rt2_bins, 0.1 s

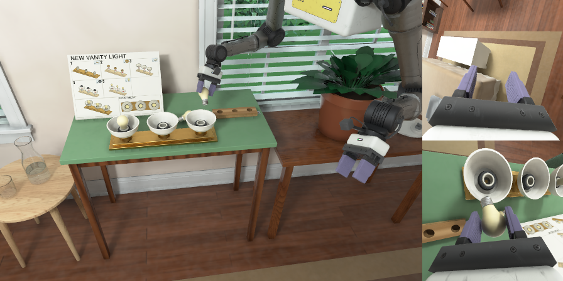R 341 -287 176, 48 29 -83, 88 -22 43, 46. L 307 452 302, 70 26 -67, -20 -83 -53, 57. Base. Camera 923 765 874, -39 -67 -63, -87 49 2

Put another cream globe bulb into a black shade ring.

0 134 138 130 100 123 153 151 128 128 128 128 128 128 100 128 128 128
